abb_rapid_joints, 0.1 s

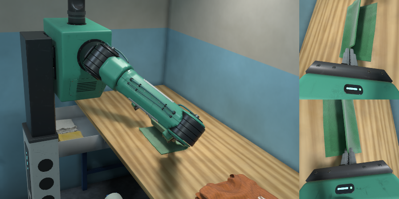R joints 50 52 -91 112 36 -31 -21, 506 -140 875, 39 52 -76, 89 1 46, 3. L joints 40 52 -77 109 54 -29 -43, 518 131 887, 36 -62 -70, -89 1 -46, 3. Torso joints 782. Base. Camera -367 -1408 1696, 46 81 -37, 88 -47 6
T_ROB_R: MoveAbsJ [49.6,52.5,-90.9,111.6,36.4,-31.0,-21.0], vmax, fine, tool0;
T_ROB_R: g_MoveTo 2.7;
T_ROB_L: MoveAbsJ [40.2,52.0,-77.2,108.7,54.4,-28.6,-43.1], vmax, fine, tool0;
T_ROB_L: g_MoveTo 2.6;
Set_torso [781.7];
Set_base [0.0,0.0,0.0];

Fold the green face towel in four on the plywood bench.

T_ROB_R: MoveAbsJ [44.6,52.7,-88.3,112.3,28.3,-30.7,-18.0], vmax, fine, tool0;
T_ROB_R: g_MoveTo 0.0;
T_ROB_L: MoveAbsJ [36.2,52.1,-75.7,109.4,47.4,-26.4,-40.8], vmax, fine, tool0;
T_ROB_L: g_MoveTo 0.5;
Set_base [-0.1,0.0,0.0];
